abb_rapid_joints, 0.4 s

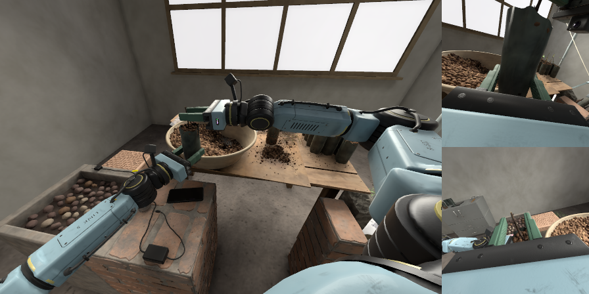R joints 84 78 -80 125 63 -10 28, 496 -212 341, 74 67 -9, 67 -74 1, 37. L joints 57 4 -72 76 -27 5 81, 508 -226 206, 33 -94 10, -94 -33 0, 59. Torso joints 146. Camera 94 -51 498, 69 -48 -54, -57 -82 0
T_ROB_R: MoveAbsJ [83.9,77.6,-80.2,124.6,62.7,-10.3,28.1], vmax, fine, tool0;
T_ROB_R: g_MoveTo 36.6;
T_ROB_L: MoveAbsJ [56.8,3.7,-72.1,76.5,-26.7,5.1,81.2], vmax, fine, tool0;
T_ROB_L: g_MoveTo 58.7;
Set_torso [146.0];

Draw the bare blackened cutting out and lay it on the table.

T_ROB_R: MoveAbsJ [83.7,77.6,-79.9,124.8,62.4,-10.5,28.6], vmax, fine, tool0;
T_ROB_R: g_MoveTo 24.6;
T_ROB_L: g_MoveTo 52.8;
